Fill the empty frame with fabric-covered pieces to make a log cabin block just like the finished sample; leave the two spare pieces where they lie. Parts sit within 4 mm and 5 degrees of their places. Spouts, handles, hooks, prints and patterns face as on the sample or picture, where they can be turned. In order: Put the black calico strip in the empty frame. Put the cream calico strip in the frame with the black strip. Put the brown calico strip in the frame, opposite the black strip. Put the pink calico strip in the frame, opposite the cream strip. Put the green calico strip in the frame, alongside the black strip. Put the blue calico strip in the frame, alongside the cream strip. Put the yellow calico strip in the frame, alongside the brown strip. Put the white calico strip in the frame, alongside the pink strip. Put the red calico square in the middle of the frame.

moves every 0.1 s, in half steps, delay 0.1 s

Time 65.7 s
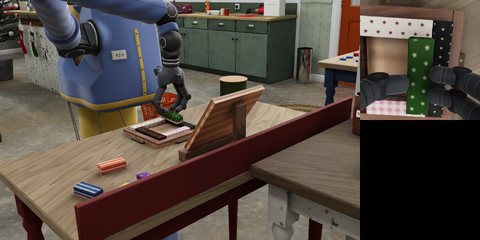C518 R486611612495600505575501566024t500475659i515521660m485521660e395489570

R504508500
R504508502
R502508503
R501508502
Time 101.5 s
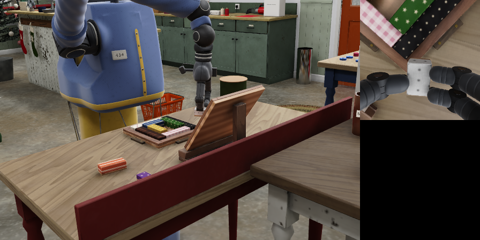C518 R514607609494600500513501599023t500475660i515521660m485521660e420480581

R461498489499464503500
R459496490499464503500
R459498490499464505500
R460498487499464505500
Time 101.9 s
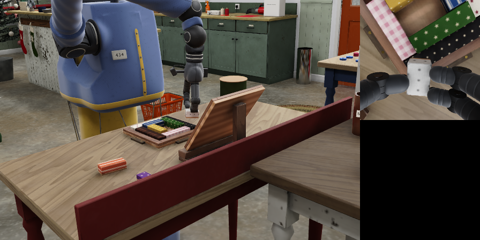C518 R505607606492600498485501599023t500475660i515521660m485521660e414476581

R461498489498464504500
R459498490499464503500e472484503
R461498489498464504500
R461498489498464504500
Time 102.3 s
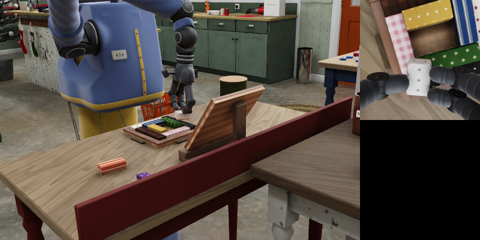C518 R496608602491599495459500591023t500475660i515521660m485521660e408473582

R462502490498466504500t500510494
R467504492499472503500
R475502494498482501500
R485500498498492501500
